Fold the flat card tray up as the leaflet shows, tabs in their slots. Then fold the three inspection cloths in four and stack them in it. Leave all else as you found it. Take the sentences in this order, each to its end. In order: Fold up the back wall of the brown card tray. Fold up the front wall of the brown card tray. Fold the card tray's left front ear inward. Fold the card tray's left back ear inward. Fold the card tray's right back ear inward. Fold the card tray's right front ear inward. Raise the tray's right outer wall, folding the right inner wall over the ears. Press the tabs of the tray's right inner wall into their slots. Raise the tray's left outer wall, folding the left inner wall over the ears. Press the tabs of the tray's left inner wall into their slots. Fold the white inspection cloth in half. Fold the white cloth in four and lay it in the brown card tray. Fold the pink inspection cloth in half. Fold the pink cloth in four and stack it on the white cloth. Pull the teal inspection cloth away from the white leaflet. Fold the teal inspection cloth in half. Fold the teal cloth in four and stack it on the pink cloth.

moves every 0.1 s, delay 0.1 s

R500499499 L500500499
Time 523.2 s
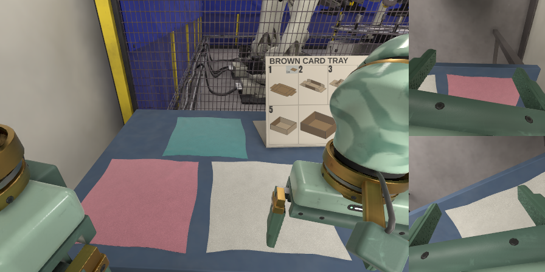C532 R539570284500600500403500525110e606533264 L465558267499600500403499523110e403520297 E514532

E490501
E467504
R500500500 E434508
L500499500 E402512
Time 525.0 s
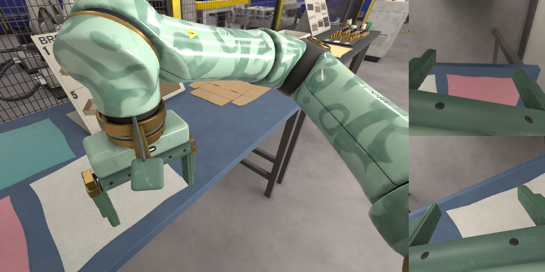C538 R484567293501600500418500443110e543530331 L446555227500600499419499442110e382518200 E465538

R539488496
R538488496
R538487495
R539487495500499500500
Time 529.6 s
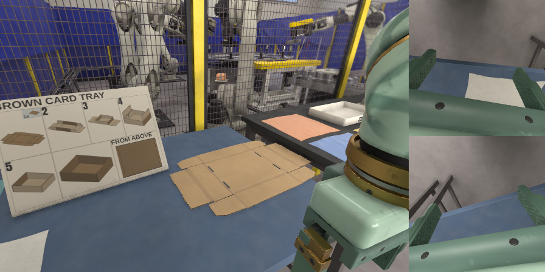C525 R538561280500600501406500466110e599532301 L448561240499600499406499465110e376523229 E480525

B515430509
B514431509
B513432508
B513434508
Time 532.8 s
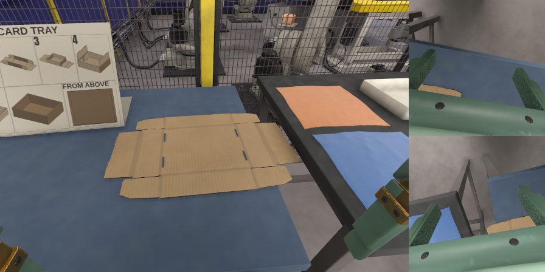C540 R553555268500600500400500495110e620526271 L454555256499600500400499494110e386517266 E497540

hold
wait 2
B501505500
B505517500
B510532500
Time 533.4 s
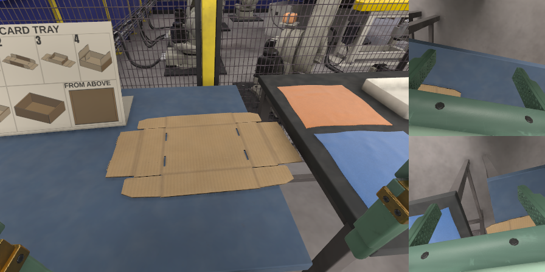C540 R553555268500600501400500495110e620526271 L454554256499600500400499494110e386517267 E497540

B513542501
B514545501
B513541500
B509530500
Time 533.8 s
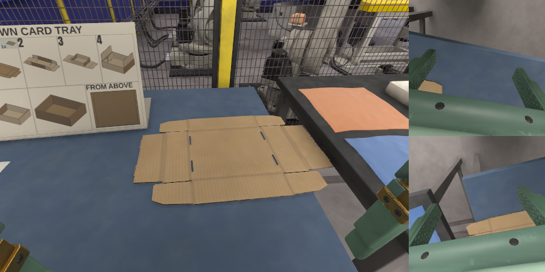C540 R553554268501600500400501495110e623526270 L455555256499600500400499494110e389517266 E497540

B504515500
hold
hold
hold
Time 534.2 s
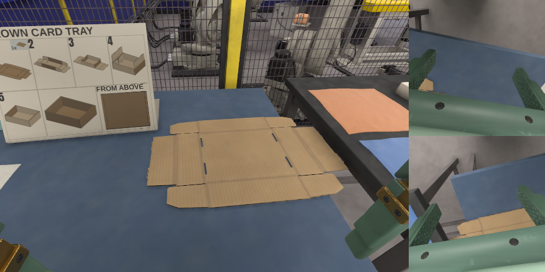C540 R553555268500600500400500495110e620526271 L454554256499600500400499494110e386517267 E497540

hold
hold
hold
hold
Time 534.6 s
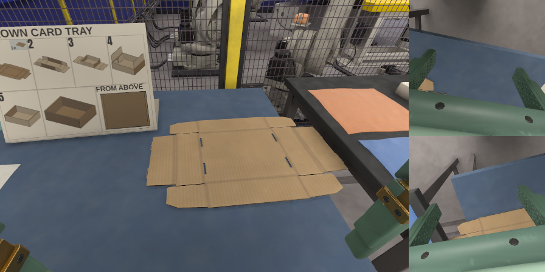C540 R553555268500600500400500495110e620526271 L454555256499600500400499494110e386517267 E497540

hold
R502500503500506500470 L512505513500500500484
R505501507500511500500 L524510526
R507502509500513500500 L528513532
R506501508500513500500 L527513532
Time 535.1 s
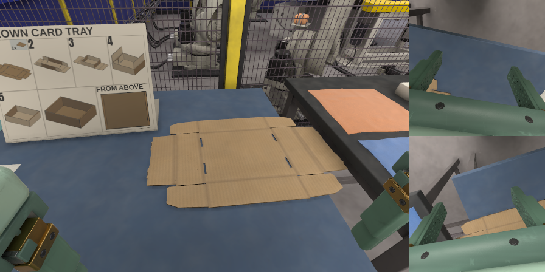C540 R554555270500600500400500503080e621526270 L460557262499600499400499494094e391518272 E497540

R505501508500513500500 L527512531
R505501508500513500500 L528512531
R506501508500512500500 L528513532
R506501508501512500500 L528512532
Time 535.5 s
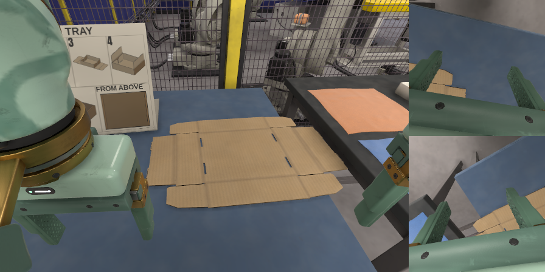C540 R556555273500600500403500523080e623528268 L472562275499600498400499494094e401519280 E497540

R505502508501513500500 L528512531502500500500
R505502508500513500500 L528512531
R506501508500513500500 L528512532
R506501508500513500500 L527512532501500499500
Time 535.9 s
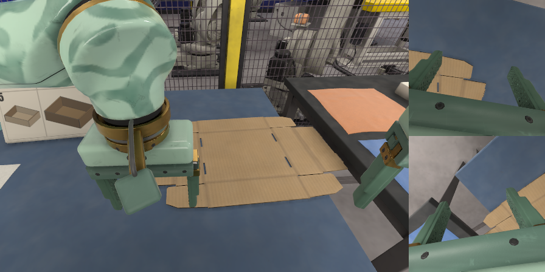C540 R559556277500600500409500542080e624529266 L484568289499600499400499494094e413520286 E497540

R505501508500513500500 L527512531
R505501508500512500500 L528512531
R506501508500512500500 L528512532
R506501508501513500500 L528512532
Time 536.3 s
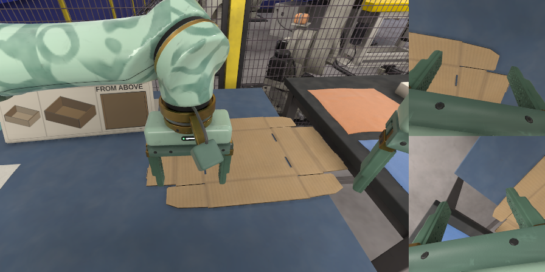C540 R561557281500600500419500559080e626530265 L496573303499600499400499494094e426523290 E497540

R505501508501513500500 L528512531
R505501508500513500500 L527511531
R505501508500513500500 L527511532
R506501508500512500500 L526512530
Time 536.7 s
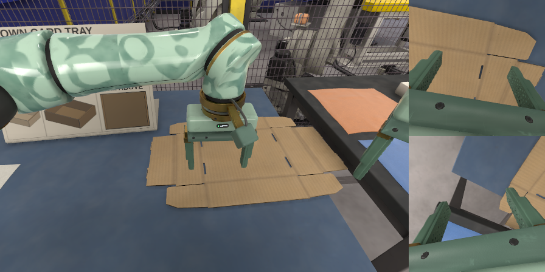C540 R564558285500600500432500574080e627531264 L508579317499600499400499494094e441525293 E497540

R506501507500512500500 L520516523502500500500
R505501508501513500500 L512520516
R505501508501513500500 L508522514
R505501508500513500500 L507521512
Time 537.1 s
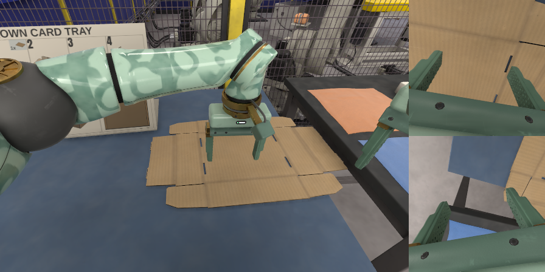C540 R566558289500600500448500585080e627532263 L516586327499600499400499494094e454530292 E497540

R506501508500513500500 L505515506
R505501508500512500500 L502509502
R505501508500512500500 L500507500
R505501507500512500500 L500506500
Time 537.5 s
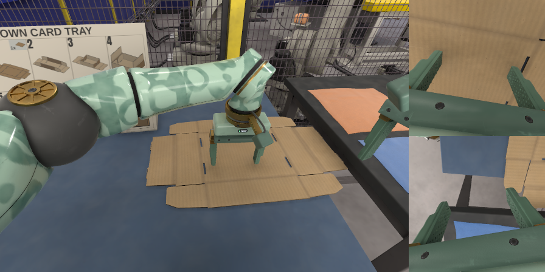C540 R568559293500600500466500594080e628532262 L519594331499600500400499494094e458535292 E497540

R503501504501508500500 L500503500
hold
hold
hold
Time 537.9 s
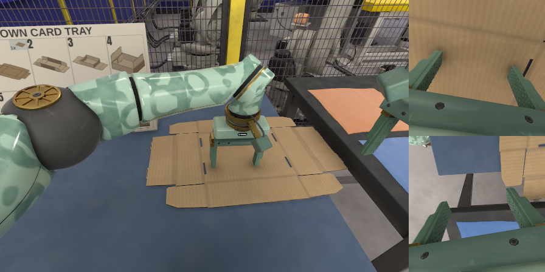C540 R570560295500600500477500597080e628533262 L519595331500600500400500494094e458536292 E497540

hold
R500499499 L499499499
hold
R499499499 L500498499
hold
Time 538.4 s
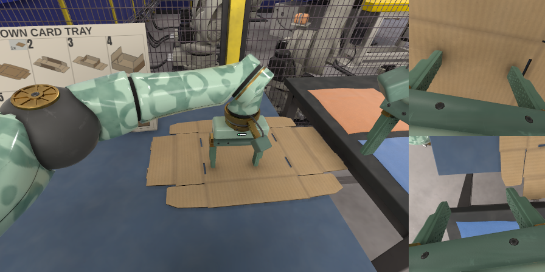C540 R570559295500600500477499597080e628533262 L518595331500600500400500494094e458536292 E497540

hold
R500499499
L500501500
L500503500
L500503499
